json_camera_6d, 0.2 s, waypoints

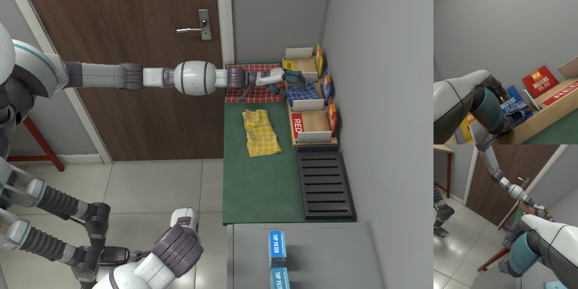R -79 264 996, 8 62 78, 4 -78 62, 36, tips 21 30 153, 30 86 154, 6 86 155. L 324 -222 1496, 85 40 35, -52 47 72, 43, tips 21 -26 153, 30 -90 155, 6 -89 154. Base. Camera 1125, -8 -62 -78
{"right": {"position": [-0.079, 0.264, 0.996], "rotation": [-0.996, 0.024, 0.089, 0.037, -0.784, 0.619], "gripper": 0.036, "thumb": [0.021, 0.030, 0.153], "index": [0.030, 0.086, 0.154], "middle": [0.006, 0.086, 0.155]}, "left": {"position": [0.324, -0.222, 1.496], "rotation": [-0.125, 0.790, -0.601, -0.516, 0.465, 0.719], "gripper": 0.043, "thumb": [0.021, -0.026, 0.153], "index": [0.030, -0.090, 0.155], "middle": [0.006, -0.089, 0.154]}, "base": [0.000, 0.000, 0.000]}

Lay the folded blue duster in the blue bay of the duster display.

{"right": {"position": [-0.079, 0.264, 0.996], "rotation": [-0.996, 0.024, 0.089, 0.037, -0.784, 0.620], "gripper": 0.036, "thumb": [0.021, 0.030, 0.153], "index": [0.030, 0.086, 0.154], "middle": [0.006, 0.086, 0.155]}, "left": {"position": [0.324, -0.224, 1.494], "rotation": [-0.125, 0.790, -0.601, -0.517, 0.465, 0.719], "gripper": 0.048, "thumb": [0.021, -0.022, 0.153], "index": [0.030, -0.090, 0.155], "middle": [0.006, -0.089, 0.154]}, "base": [0.000, 0.000, 0.000]}
